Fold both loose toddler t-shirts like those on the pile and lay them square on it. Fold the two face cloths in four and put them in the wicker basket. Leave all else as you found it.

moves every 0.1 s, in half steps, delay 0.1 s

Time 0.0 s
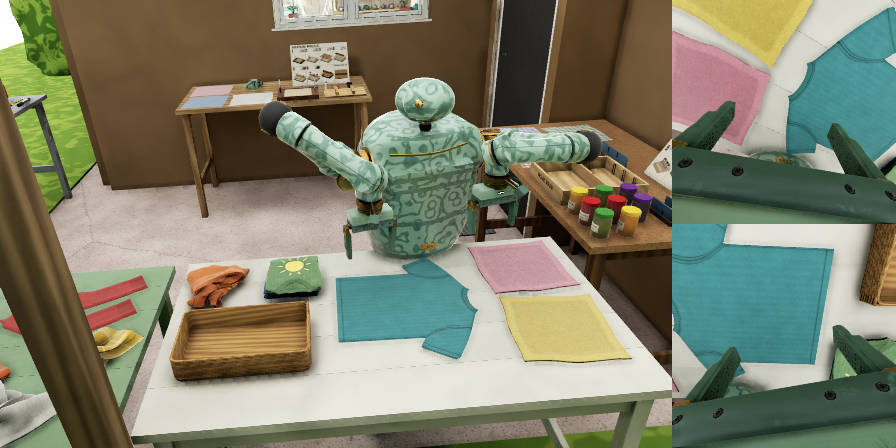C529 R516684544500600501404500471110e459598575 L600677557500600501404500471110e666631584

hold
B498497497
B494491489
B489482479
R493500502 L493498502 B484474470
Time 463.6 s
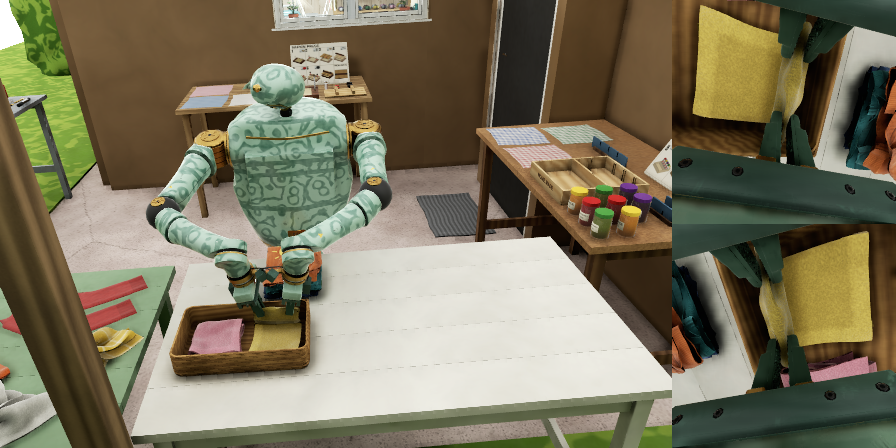C529 R442716525519596519501519402010e376657563 L461717525481596519503481598008e522651566

R498520483508500500500 L500520482508500500500
R498520485508500500500 L500520482508500500500
R500520485506498500500 L499518481506502500500
R499516489504498501500 L499516487504502499500
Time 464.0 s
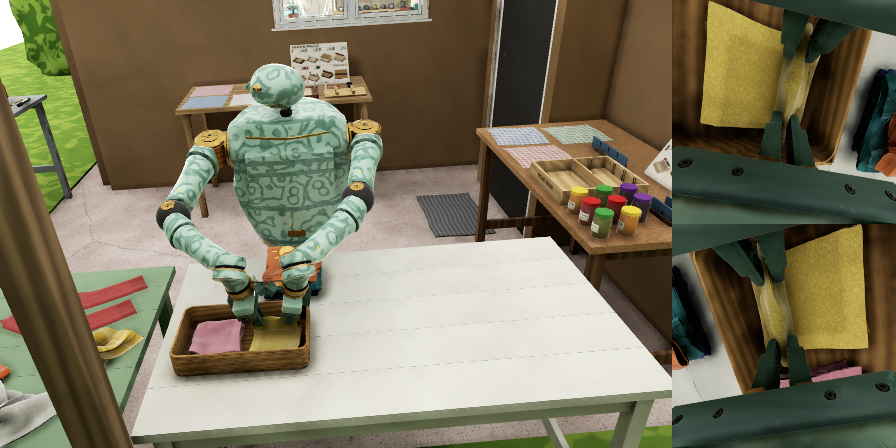C529 R442721521520595525502525403010e383659562 L460721521480595525503475597008e510654567

R498512493504500501500 L501510496502500499500
Le460498511
L504500501
R500500500
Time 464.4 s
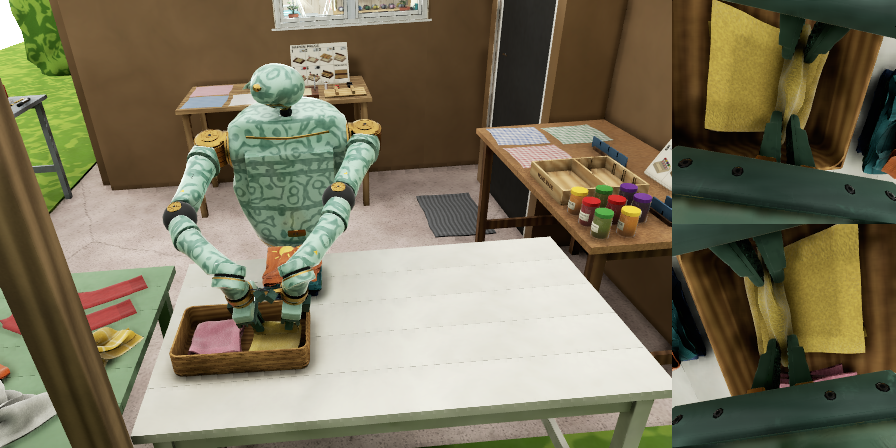C529 R442723520519594528502528404010e388660562 L460723519481594527504473596008e497655570

L501500502
L501500502502500499500
R500498502 Le489500501
hold
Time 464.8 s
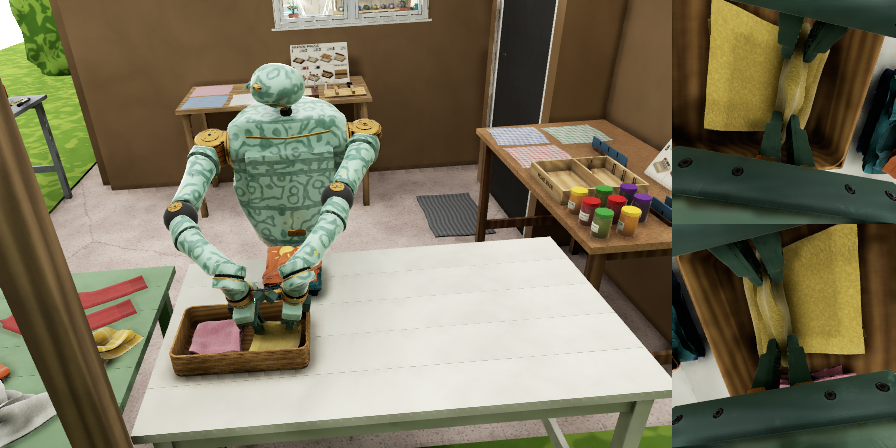C529 R442723520519594528502528404010e388660562 L460723519481594527503473596008e496655571

L502498500
hold
hold
R499500496496500501500 L501500496496500499500
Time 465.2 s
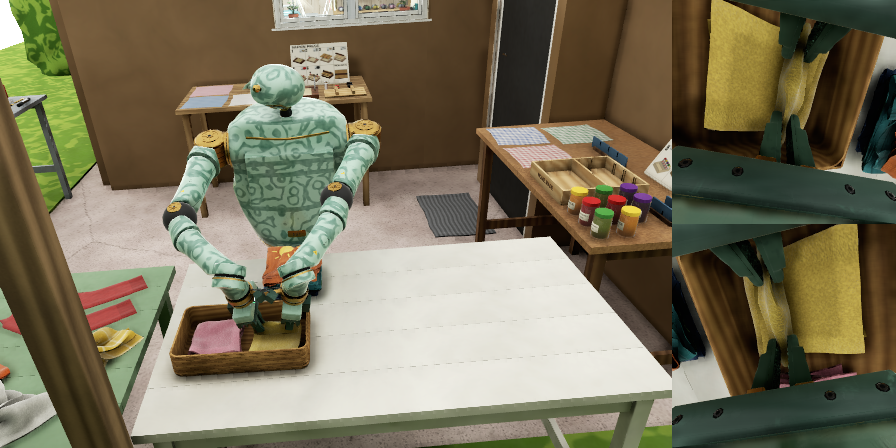C529 R442723520519594527502528404010e387660562 L460723519481594528503473596008e495655570

R498502491492500500500 L500502490494498500500
L502500492496498501500
L500498498498500500500
R498498500
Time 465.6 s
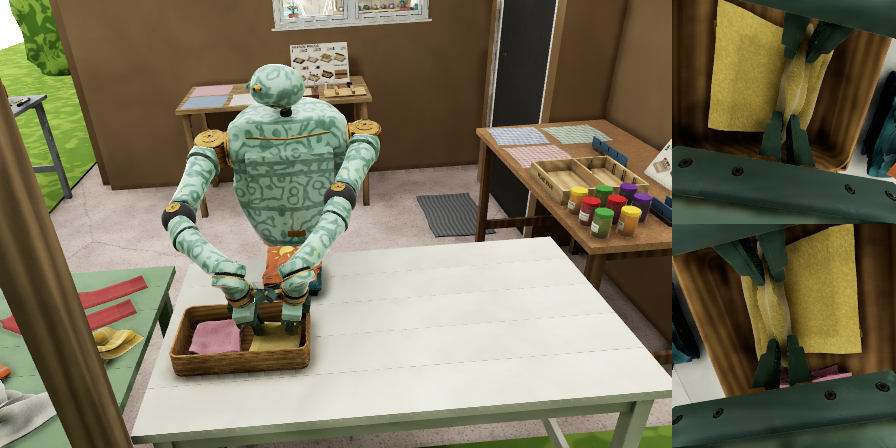C529 R442723519519595524502524403010e387660562 L460724518481595524503476597008e498655570

hold
hold
R500500502500500502514 L502500500500500500516
hold
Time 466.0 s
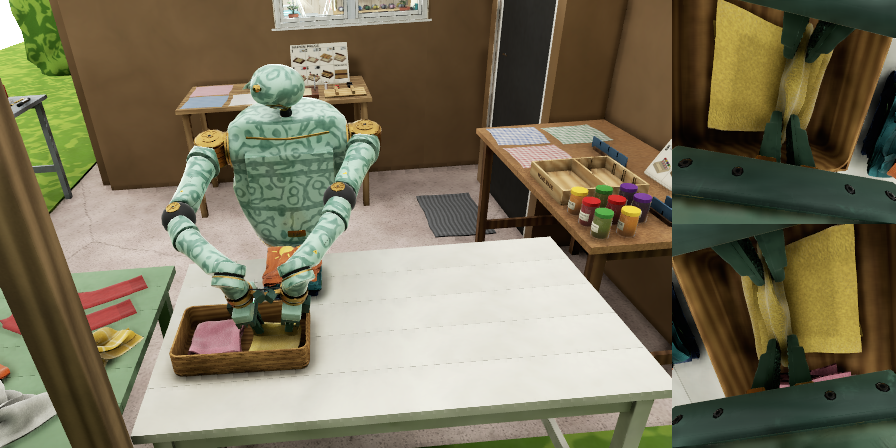C529 R441723518519595524502524403014e387660562 L460724518481595524503476597014e497655570

R500498500500500500497
R500498500500500500490
hold
R500498502500500500508
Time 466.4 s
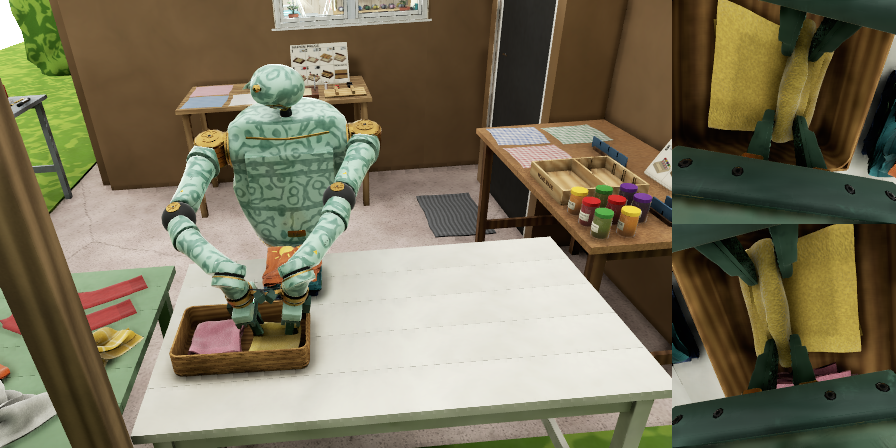C529 R441723518519595524502524403015e387660562 L460724518481595524503476597024e497655570

hold
hold
L500498502
hold
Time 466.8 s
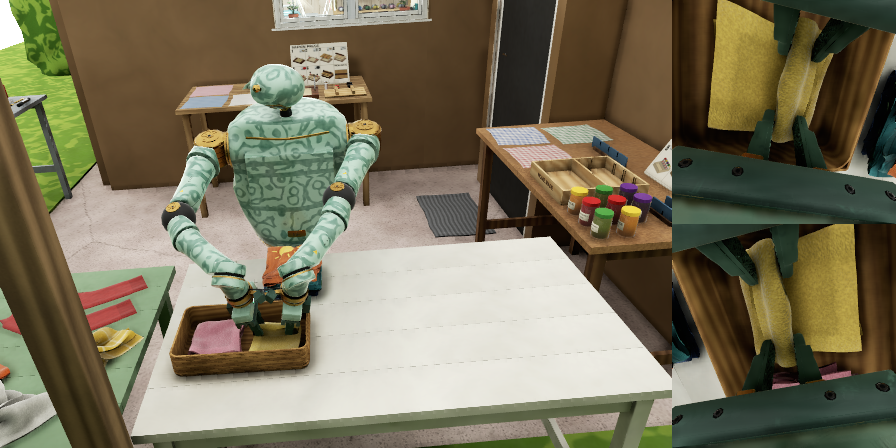C529 R441723518519595524502524403023e387660562 L460724518481595524503476597024e497655570

hold
hold
R501502494496500499500 L500500494496500501500
R501502486490500500500 L500502485490500500500
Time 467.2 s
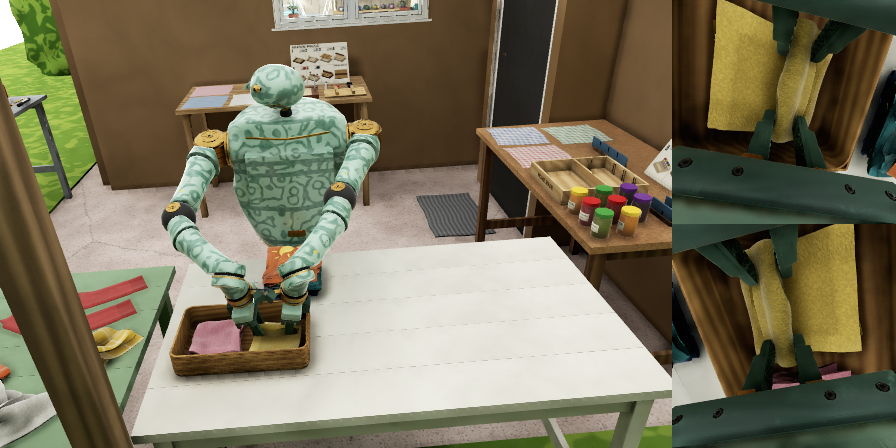C529 R441723518519595524502524403023e387660562 L460724518481595524503476597024e498655570

R501504480485500500500 L499502477488498499500
R498504475485500500500 L499502473485498500500
R499506471484502500500 L497504472481498501500
R499506469482502500500e494496500 L499504469480498499500
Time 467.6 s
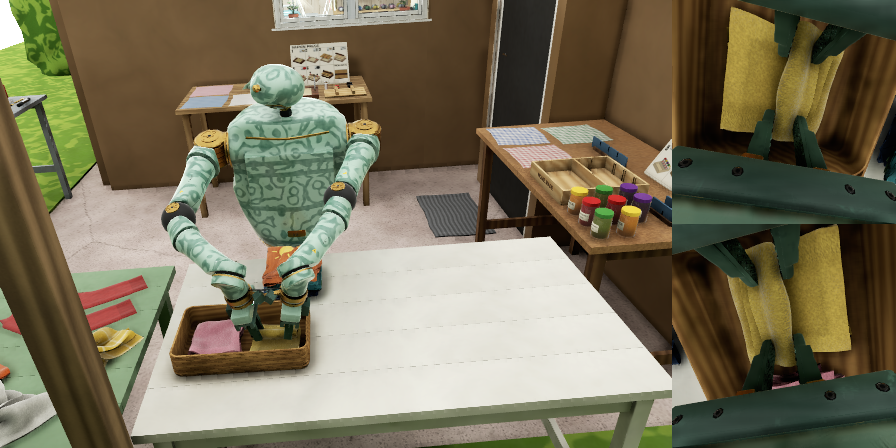C529 R441725513519597514502514401023e386661562 L460724512481597514502486599024e498655570

R501504471482502500500e491496502 L501502469482498500500
R499502473480502499500 L497502470482498500500
R499502473482502500500 L499502471481498501500
R501502471484500500500 L500500473483498502500
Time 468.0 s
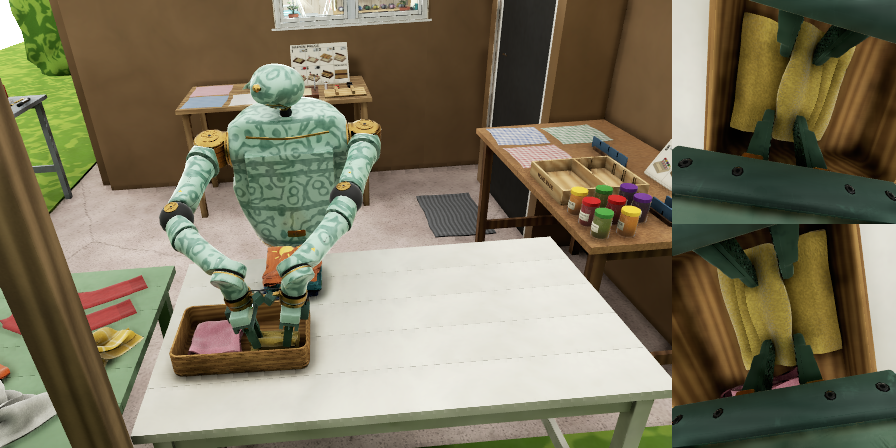C529 R441726507520598500500500400023e385661562 L460725506481598500500500600024e502654568

R502500476487500501500 L501500478487498501500
R500500485491500502500 L500500484492498500500
R500500494494500500500
R500500498
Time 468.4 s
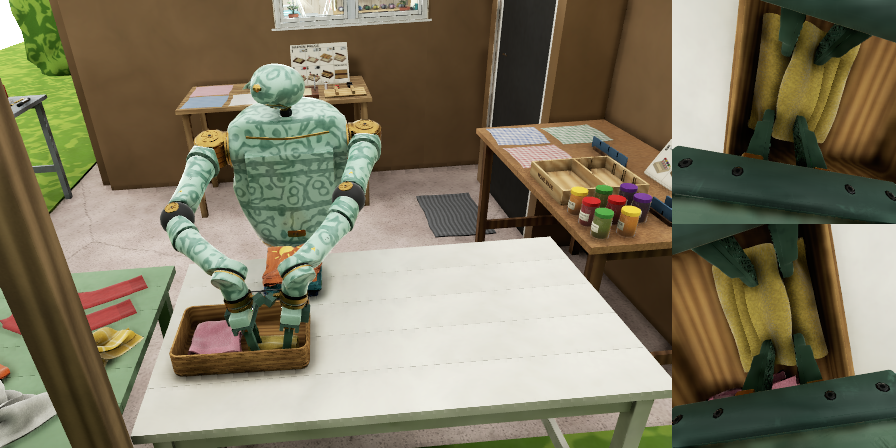C529 R441726502519598492501492400023e385661562 L460725501481598492499508600024e504654568

hold
hold
hold
R500488500500502500500 L500486500498500500500
R500476498 L500472498
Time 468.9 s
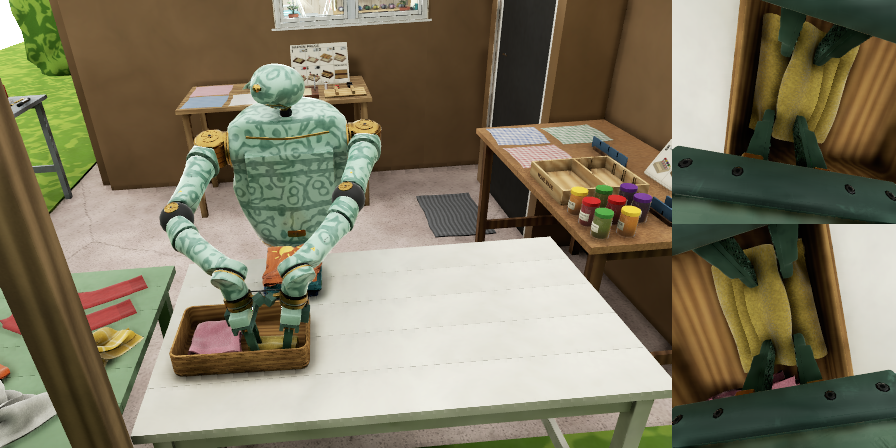C529 R441726502519598491500491400023e385661562 L460725501481598492499508600024e503654568

R501470502502500500500 L501466502500500498500
R500470508504500499500 L500470510504500499500
R498480508 L498480508
hold
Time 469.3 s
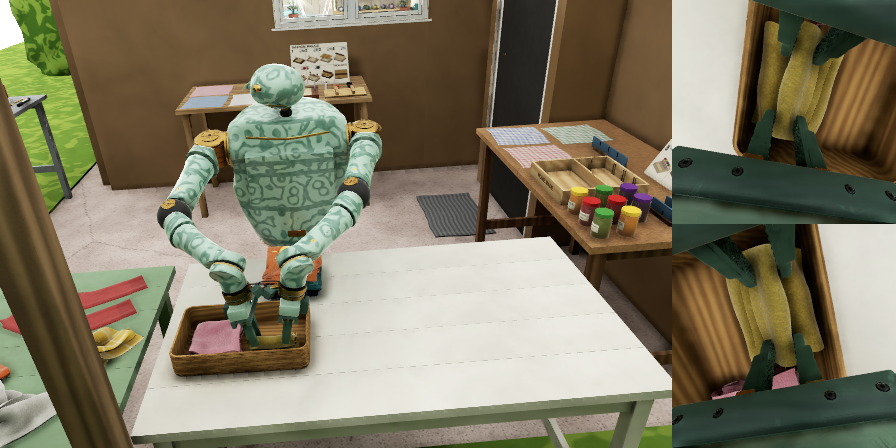C529 R441720503519598493499493400023e384658562 L460719502481598492499508600024e507651567

hold
hold
hold
hold
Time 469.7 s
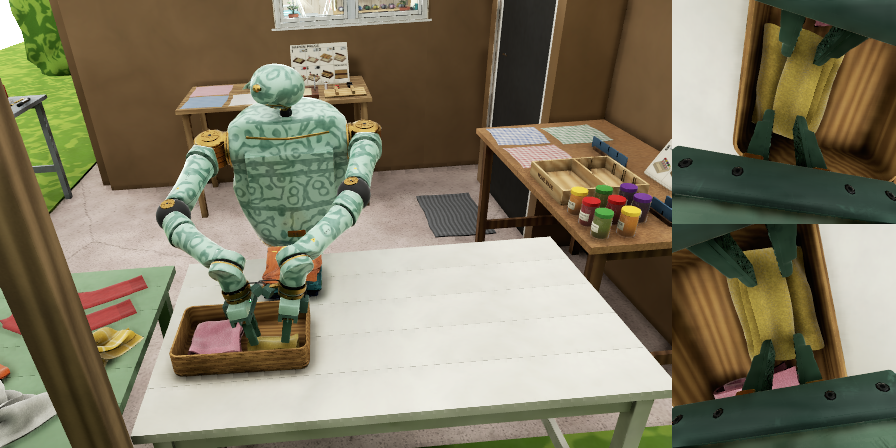C529 R441719503519598493499493400023e383658562 L460719502481598493499507600024e507650567

R502496509500500500476 L500498510500500500476
R501494519502500500500 L501498523
R501494529 L502498532502500500500
R500496533502498500500 L501498537504500501500
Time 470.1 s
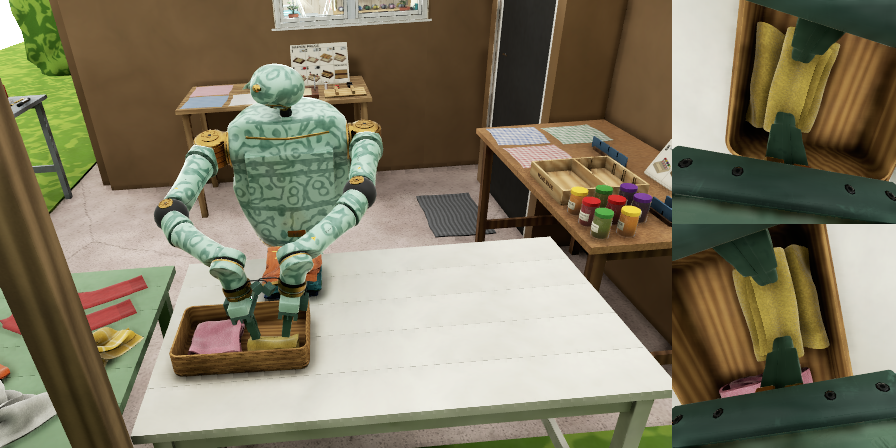C529 R441719506519598494499494400000e382658562 L460719505481598493499507600000e511650566

R499500537504498501500 L498500541504500501500
R499504537 L499506539504500501500
R499506529 L501508531
R499506520502500500500 L501508521e511494499
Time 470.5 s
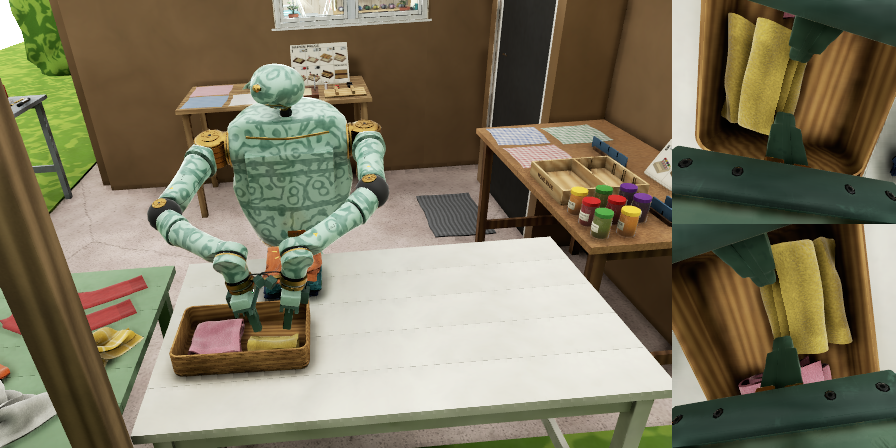C529 R441719513519598496500495400000e377658563 L460719513481598495499505600000e520648566

L500504510
R501500504 L499500504502500500500
hold
hold
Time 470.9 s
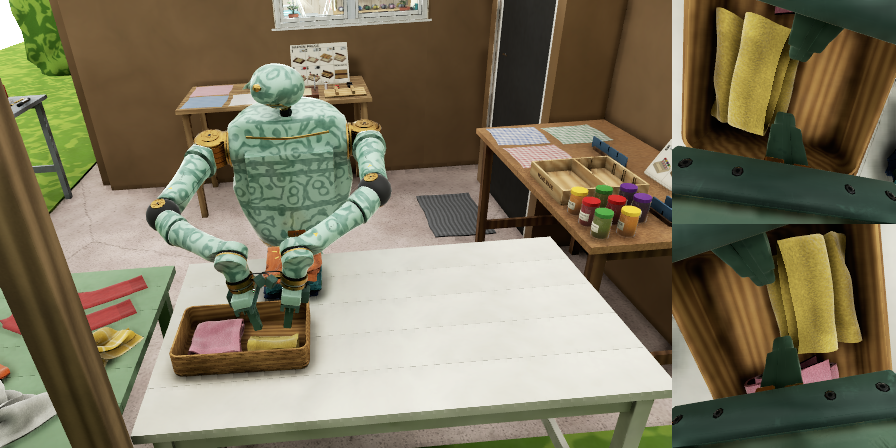C529 R441720515519598496500496400000e376658564 L460720515481598496499504600000e521648566

R497502503501500502500 L502502500501502496500
R494506507501502504500 L503506503500504494500
R494512507500506506500 L503510503500506492500
R496516507500506508500 L503514503500506492500
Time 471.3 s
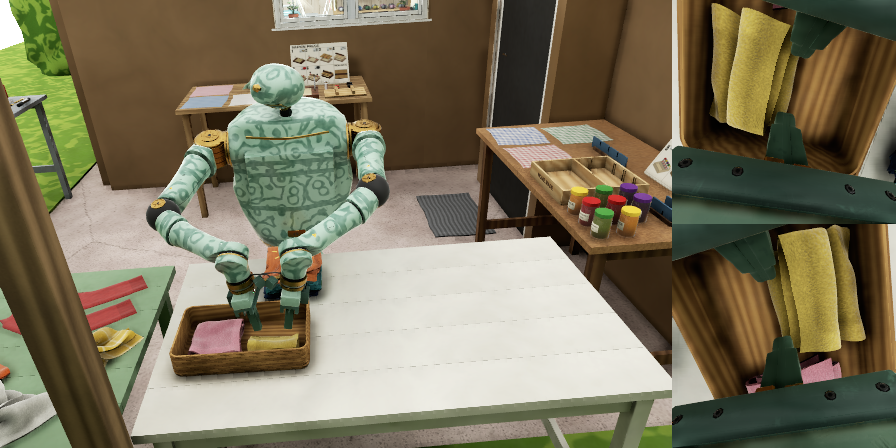C529 R440721516516599497499497400000e376658564 L460721516484599497501504600000e520648566

R497520505500504506500 L501520502500504494500
R500520502 L502522500499502496500
R500518502 L500518500
R500514502500500502500 L500514500
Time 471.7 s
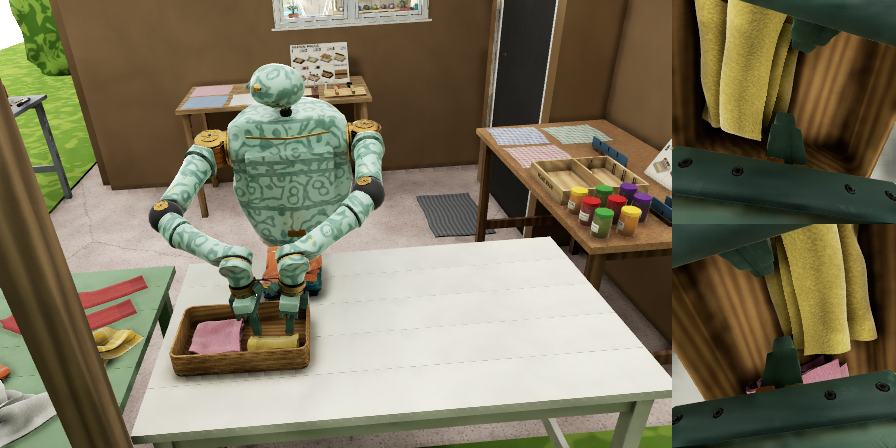C529 R440726516513599497496497400000e377660564 L461726516488599497504503600000e517650566

R500508502
hold
hold
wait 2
L500500502
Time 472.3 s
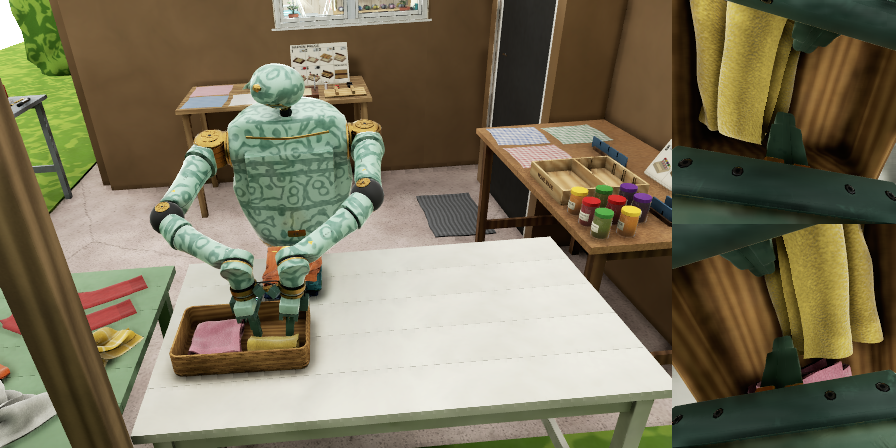C529 R440727517512599496496497400000e378661564 L461727516488599497504504600000e516651566

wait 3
R500500498 L500498498
R500500494 L501498494
R500500492 L500500492
R499500489 L499500489
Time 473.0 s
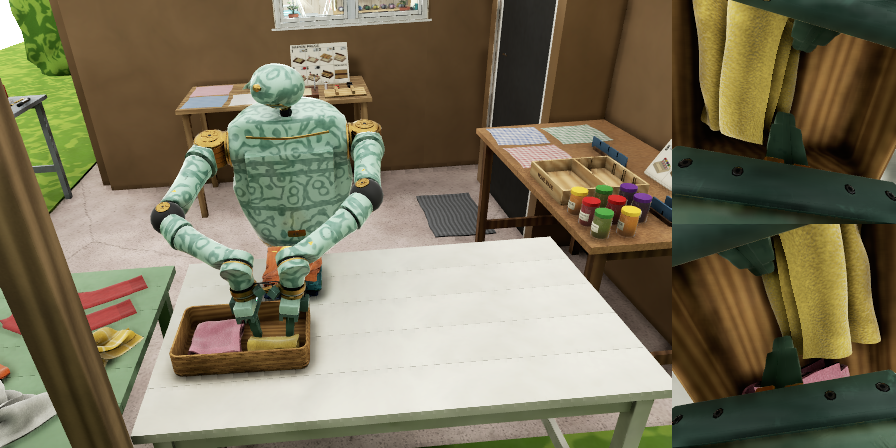C529 R440727516512599496496497400000e378661564 L461727515488599497504504600000e516652566

R499500487 L499498489
R499500489500502500500 L500498490
R500498492 L500500492
R501498494 L501500494500500500500
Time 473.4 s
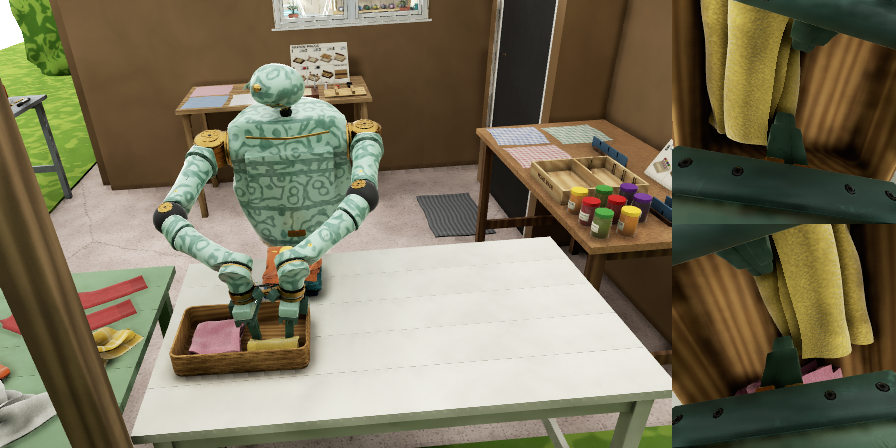C529 R440728513512599497496497400000e380661563 L461727512488599497504504600000e513653567

hold
R500500500
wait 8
R500496500
R500494500
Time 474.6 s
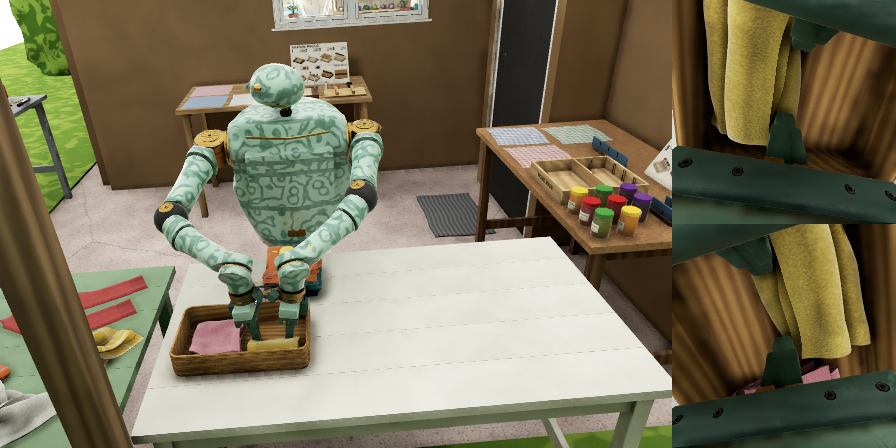C529 R440728512512599496496497400000e381661563 L461728512488599497504503600000e512653567

hold
hold
R500498502
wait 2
L500500502
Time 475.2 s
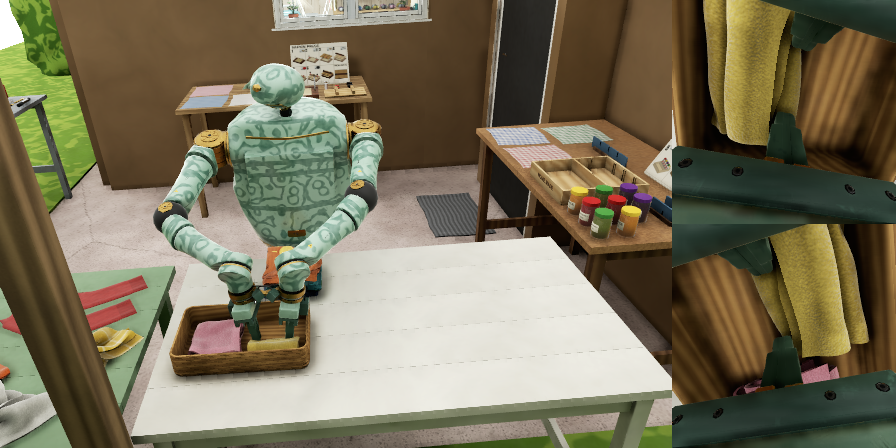C529 R440727512512599496496497400000e380661563 L461728512488599497504503600000e512653567

L498502501
L500504500
L500504500
L500504502
L500504502
